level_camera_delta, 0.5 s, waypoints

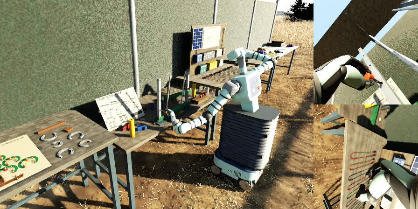R 972 533 2289, 52 69 50, -85 35 40, 15, tips 14 20 90, 14 59 92, 6 36 62. L 70 758 1522, -71 1 70, 0 100 0, 13, tips 12 -26 105, 20 -51 105, 5 -52 105. Base. Camera 883, -1 41 91, 100 2 0

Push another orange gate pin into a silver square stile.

R500500500t500500500i501500499m500500500 L495500504501500501487t501488497i500505498m500505498 B500500500
